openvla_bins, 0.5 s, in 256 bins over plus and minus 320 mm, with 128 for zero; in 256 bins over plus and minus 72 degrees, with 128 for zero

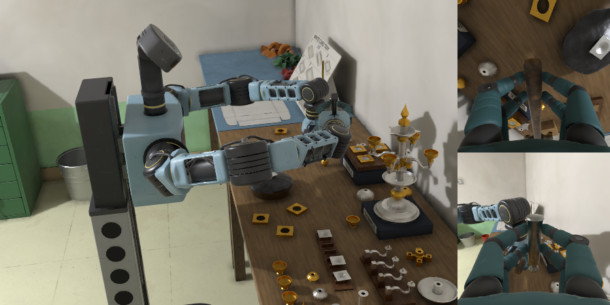R 300 -121 1588, 14 -42 89, 99 -1 -16, 14, tips 19 -14 131, 19 17 130, -19 16 130, -19 -15 130. L 285 4 1793, 10 88 47, -88 -14 45, 19, tips 18 17 130, 19 -18 130, -19 -16 131, -19 19 130. Base. Camera 967, -6 -89 -45

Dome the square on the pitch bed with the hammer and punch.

127 128 128 128 128 128 0 128 128 128 128 128 128 128 128 128 128 128 128 127 128 128 128 128 128 9 128 128 128 128 128 128 128 128 128 128 128 128 138 120 128
